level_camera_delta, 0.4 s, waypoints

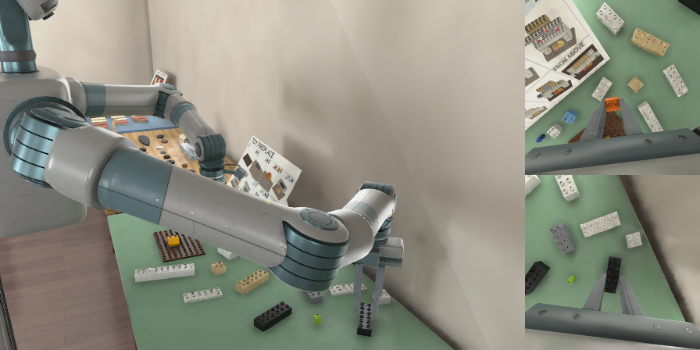R 236 623 860, 0 100 0, 97 0 -24, 29. L -140 594 1157, 0 100 0, -18 0 -98, 30. Base. Camera 675, 0 34 94, 100 0 0

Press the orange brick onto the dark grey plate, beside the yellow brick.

R500500500500500500500 L423494548500558501470
